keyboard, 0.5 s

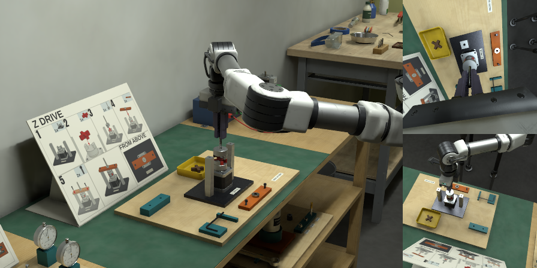R 54 573 1536, 0 100 1, 86 1 -51, 7. Base. Camera 761, 0 35 94, 100 0 0

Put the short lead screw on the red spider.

> a1 f10 x7
